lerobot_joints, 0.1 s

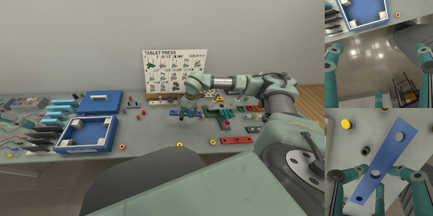R joints 74 57 -87 118 -135 102 50, 420 -281 146, 0 0 -100, -93 36 0, 41, tips 0 -32 147, 22 16 145, -22 16 145. L joints 132 67 -96 122 -111 138 -83, 329 329 451, 0 0 -100, 0 -100 0, 142, tips 0 82 147, 71 -41 147, -71 -41 147. Torso joints 472. Base. Camera 98 -24 682, 59 -20 -78, -31 -95 0
{"right_j1.pos": 73.9, "right_j2.pos": 57.1, "right_j3.pos": -87.2, "right_j4.pos": 117.5, "right_j5.pos": -134.8, "right_j6.pos": 101.9, "right_j7.pos": 50.2, "right_grip.pos": 29, "right_thumb_x.pos": 0.0, "right_thumb_y.pos": -31.7, "right_thumb_z.pos": 146.6, "right_index_x.pos": 22.1, "right_index_y.pos": 15.8, "right_index_z.pos": 145.1, "right_middle_x.pos": -21.8, "right_middle_y.pos": 15.7, "right_middle_z.pos": 144.9, "left_j1.pos": 131.5, "left_j2.pos": 66.9, "left_j3.pos": -96.1, "left_j4.pos": 122.3, "left_j5.pos": -110.6, "left_j6.pos": 137.8, "left_j7.pos": -82.6, "left_grip.pos": 100, "left_thumb_x.pos": 0.0, "left_thumb_y.pos": 82.0, "left_thumb_z.pos": 146.6, "left_index_x.pos": 71.1, "left_index_y.pos": -41.1, "left_index_z.pos": 146.5, "left_middle_x.pos": -71.1, "left_middle_y.pos": -41.0, "left_middle_z.pos": 146.5, "t1.pos": 472.4, "forward.pos": 0.0, "left.pos": 0.0, "turn_left.pos": 0.0}

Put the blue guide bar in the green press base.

{"right_j1.pos": 77.9, "right_j2.pos": 66.6, "right_j3.pos": -86.7, "right_j4.pos": 115.5, "right_j5.pos": -129.8, "right_j6.pos": 102.5, "right_j7.pos": 36.7, "right_grip.pos": 19, "right_thumb_x.pos": 0.0, "right_thumb_y.pos": -20.3, "right_thumb_z.pos": 143.3, "right_index_x.pos": 18.3, "right_index_y.pos": 9.8, "right_index_z.pos": 143.1, "right_middle_x.pos": -17.9, "right_middle_y.pos": 9.7, "right_middle_z.pos": 142.9, "left_j1.pos": 131.5, "left_j2.pos": 66.8, "left_j3.pos": -96.1, "left_j4.pos": 122.3, "left_j5.pos": -110.6, "left_j6.pos": 137.8, "left_j7.pos": -82.6, "left_grip.pos": 100, "left_thumb_x.pos": 0.0, "left_thumb_y.pos": 82.0, "left_thumb_z.pos": 146.6, "left_index_x.pos": 71.1, "left_index_y.pos": -41.1, "left_index_z.pos": 146.5, "left_middle_x.pos": -71.1, "left_middle_y.pos": -41.0, "left_middle_z.pos": 146.5, "t1.pos": 472.4, "forward.pos": 0.1, "left.pos": 0.2, "turn_left.pos": 0.0}
